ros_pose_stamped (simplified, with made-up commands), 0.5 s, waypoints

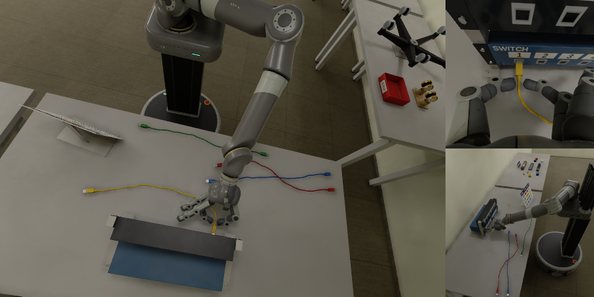R 741 266 50, 72 -8 -69, -10 -100 1, 13, tips 0 -19 158, 30 123 159, 0 17 161, -30 123 159. Base. Camera 801 163 820, -42 12 -90, -11 98 18
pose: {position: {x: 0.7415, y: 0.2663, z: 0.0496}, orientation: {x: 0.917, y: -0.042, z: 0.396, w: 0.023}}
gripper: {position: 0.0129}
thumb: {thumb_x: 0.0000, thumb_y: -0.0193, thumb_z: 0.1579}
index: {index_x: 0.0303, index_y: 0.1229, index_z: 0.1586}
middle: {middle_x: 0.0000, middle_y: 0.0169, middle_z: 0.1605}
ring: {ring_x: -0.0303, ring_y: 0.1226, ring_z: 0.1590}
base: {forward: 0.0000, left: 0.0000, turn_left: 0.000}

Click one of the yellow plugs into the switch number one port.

pose: {position: {x: 0.7415, y: 0.2663, z: 0.0497}, orientation: {x: 0.917, y: -0.042, z: 0.396, w: 0.023}}
gripper: {position: 0.0002}
thumb: {thumb_x: 0.0000, thumb_y: -0.0121, thumb_z: 0.1579}
index: {index_x: 0.0303, index_y: 0.1253, index_z: 0.1563}
middle: {middle_x: 0.0000, middle_y: 0.0055, middle_z: 0.1605}
ring: {ring_x: -0.0303, ring_y: 0.1250, ring_z: 0.1577}
